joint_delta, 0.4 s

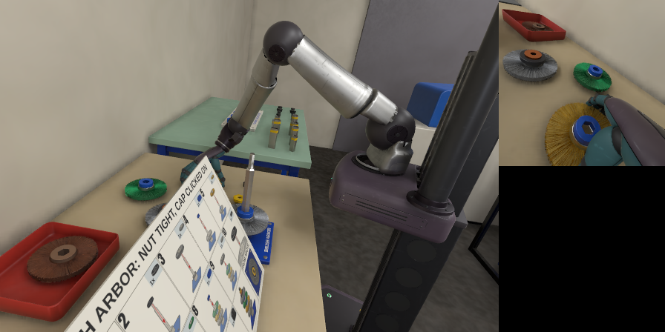R joints -23 61 -33 96 98 59 -109, 554 121 12, -18 21 -96, 73 69 1, 96, tips 15 -12 121, 21 118 116, 3 118 118, -13 114 117, -28 108 99. Torso joints 654. Base. Camera 61 796 478, 40 -82 -41, -87 -48 11

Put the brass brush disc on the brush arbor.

R487452480511453510541500t500524504i499487505m500491502r500495502l499503497 B500500500
